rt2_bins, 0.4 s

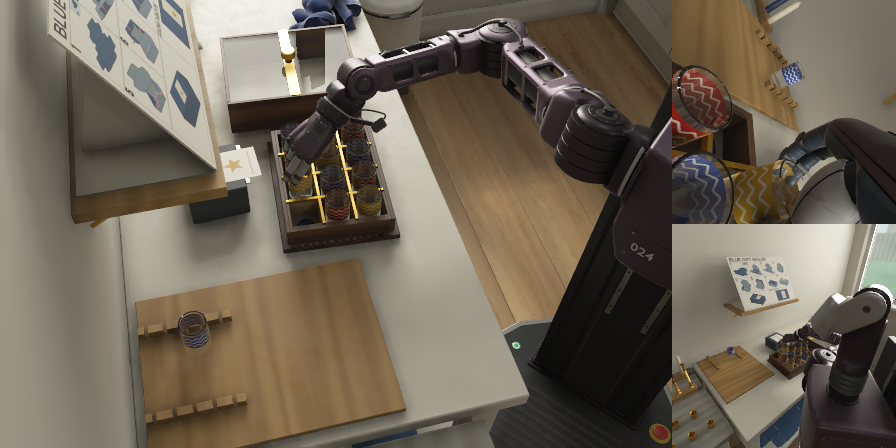R 224 -608 93, 21 -34 -92, 97 14 18, 38, tips 13 15 105, 20 65 105, 5 64 105, -9 35 47, -18 35 43. Base. Camera 900 -4 1102, -49 -37 -79, -61 79 0

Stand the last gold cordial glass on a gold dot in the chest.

0 128 128 112 128 128 128 184 128 128 128 128 128 128 128 128 128 128 128 128 128 128 128 128 128 128
